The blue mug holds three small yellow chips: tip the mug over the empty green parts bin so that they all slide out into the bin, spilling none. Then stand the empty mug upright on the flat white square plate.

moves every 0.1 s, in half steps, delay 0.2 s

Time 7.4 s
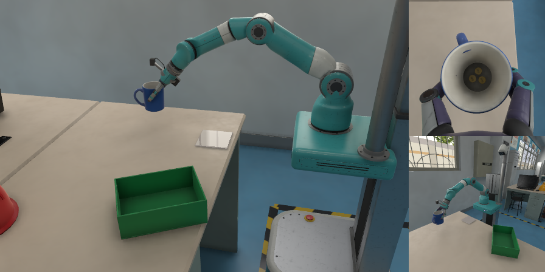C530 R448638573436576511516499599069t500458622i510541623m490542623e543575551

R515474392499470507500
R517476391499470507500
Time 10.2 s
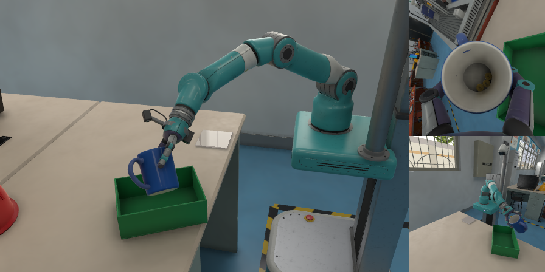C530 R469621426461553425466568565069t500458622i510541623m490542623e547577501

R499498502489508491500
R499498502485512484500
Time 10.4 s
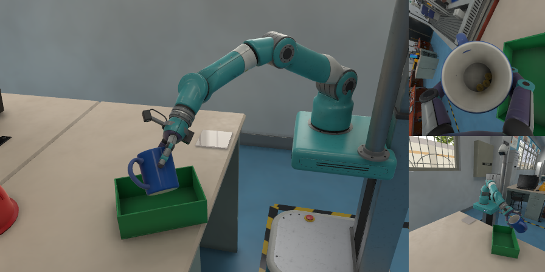C530 R469621426461553425467568565069t500458622i510541623m490542623e547577501

R499498502480516480500
R497500503477518478500
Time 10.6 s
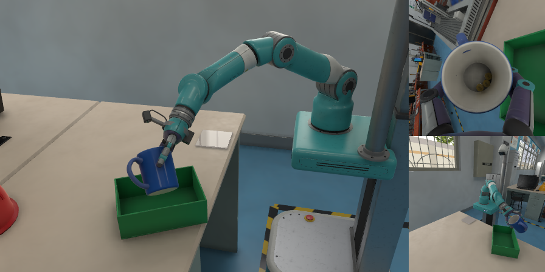C530 R469621426460551424472573563069t500458622i510541623m490542623e547577501

R496500505475516476500
R496500505477516475500
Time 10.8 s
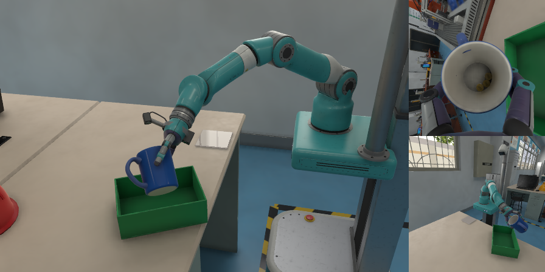C530 R469621426459548422482579558069t500458622i510541623m490542623e547576501

R496498505477516475500
R495498503475514476500
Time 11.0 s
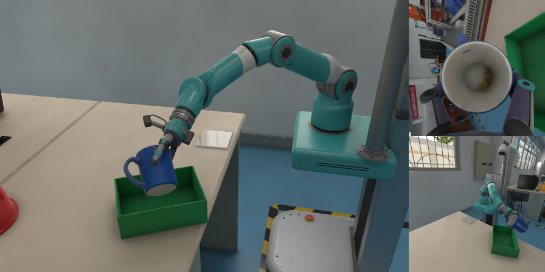C530 R468621426459545421493585552069t500458622i510541623m490542623e547576502

R495500503475514476500
R495500503475514476500
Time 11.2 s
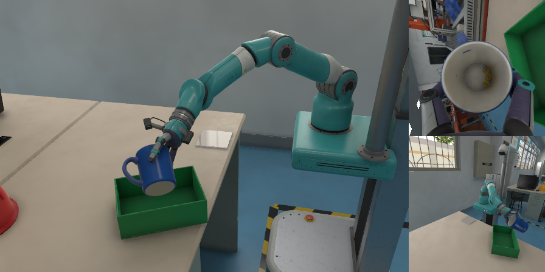C530 R468621427458542419504590544069t500458622i510541623m490542623e547577502

R495498503475512476500
R495498503474512475500
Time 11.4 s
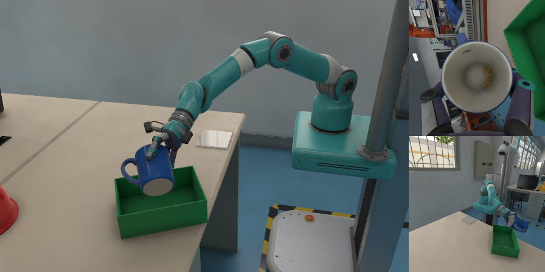C530 R467621427458538418515592535069t500458622i510541623m490542623e546577502

R495500503474512475500
R495500503474510475500
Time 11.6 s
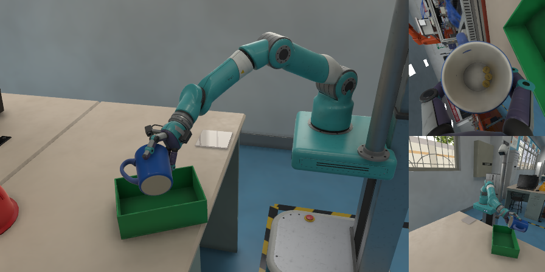C530 R466621427457534416525593526069t500458622i510541623m490542623e546578503

R496500505474510475500
R498498506474508475500
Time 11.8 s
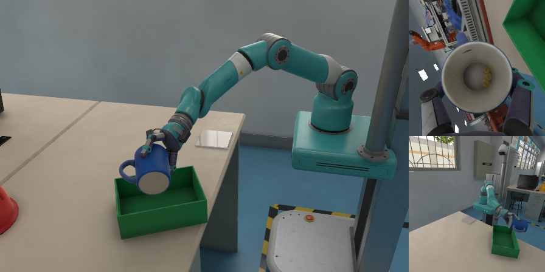C530 R466621427457530415535593515069t500458622i510541623m490542623e545578503

R498498506474508475500
R498500506474508475500
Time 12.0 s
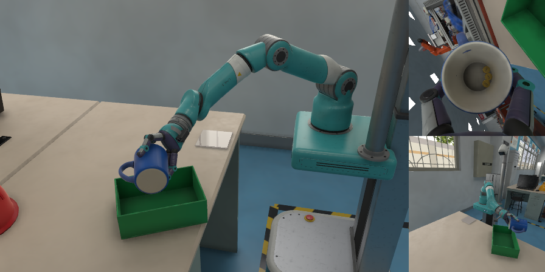C530 R465621428456526414544590505069t500458622i510541623m490542623e544579503

R499500507473506477500
R501500508473506477500
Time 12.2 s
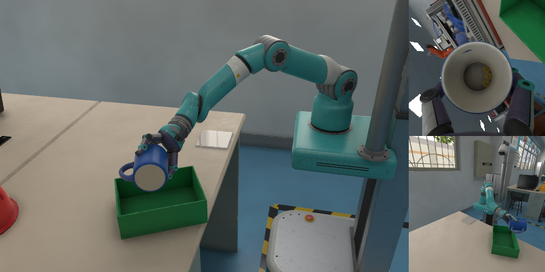C530 R465621428456522413552585495069t500458622i510541623m490542623e544580504

R499500507473504477500
R499500507470504477500
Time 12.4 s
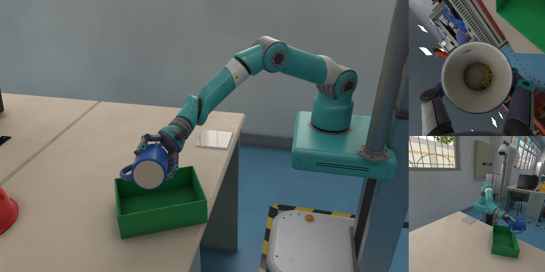C530 R465621429456517412559579485069t500458622i510541623m490542623e543581504

R499500507470502477500
R501500508471500481500
